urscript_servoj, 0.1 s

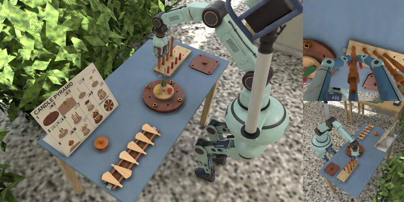R joints 5 33 78 1 58 100, 561 -48 139, 1 -1 -100, -26 -96 0, 13, tips 0 -14 146, 13 7 146, -12 7 146. Torso joints 195. Base. Camera -79 1065 1186, 34 -55 -76, -84 -54 1
servoj([0.0811, 0.5827, 1.3669, 0.0119, 1.0036, 1.7525])
rq_move(232)
set_thumb([0.000, -0.014, 0.146])
set_index([0.013, 0.007, 0.146])
set_middle([-0.012, 0.007, 0.146])
set_torso([0.195])
set_base([0.000, 0.000, 0.0000])

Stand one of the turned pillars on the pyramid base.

servoj([0.0814, 0.5717, 1.3563, 0.0118, 1.0272, 1.7527])
rq_move(255)
set_thumb([0.000, 0.006, 0.135])
set_index([-0.013, -0.008, 0.128])
set_middle([0.013, -0.008, 0.128])
